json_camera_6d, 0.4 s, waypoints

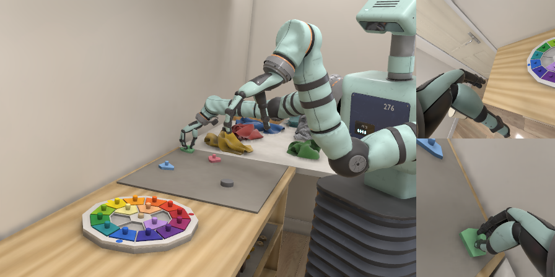R -84 33 1798, -7 97 24, -99 -4 -14, 8, tips 12 29 105, 20 49 106, 5 49 106. L 80 -25 858, -7 97 24, 87 -6 50, 81, tips 13 10 103, 18 -89 104, 3 -89 105. Base. Camera 504, 8 -97 -24
{"right": {"position": [-0.084, 0.033, 1.798], "rotation": [0.124, 0.252, -0.960, -0.990, -0.037, -0.138], "gripper": 0.008, "thumb": [0.012, 0.029, 0.105], "index": [0.020, 0.049, 0.106], "middle": [0.005, 0.049, 0.106]}, "left": {"position": [0.080, -0.025, 0.858], "rotation": [-0.496, -0.245, 0.833, 0.865, -0.059, 0.498], "gripper": 0.081, "thumb": [0.013, 0.010, 0.103], "index": [0.018, -0.089, 0.104], "middle": [0.003, -0.089, 0.105]}, "base": [0.000, 0.000, 0.000]}

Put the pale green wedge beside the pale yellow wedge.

{"right": {"position": [-0.084, 0.030, 1.798], "rotation": [0.124, 0.252, -0.960, -0.990, -0.036, -0.137], "gripper": 0.000, "thumb": [0.014, 0.043, 0.099], "index": [0.019, 0.042, 0.103], "middle": [0.005, 0.044, 0.102]}, "left": {"position": [0.081, -0.025, 0.858], "rotation": [-0.496, -0.246, 0.833, 0.865, -0.058, 0.498], "gripper": 0.081, "thumb": [0.013, 0.010, 0.103], "index": [0.018, -0.089, 0.104], "middle": [0.003, -0.089, 0.105]}, "base": [0.000, 0.000, 0.000]}
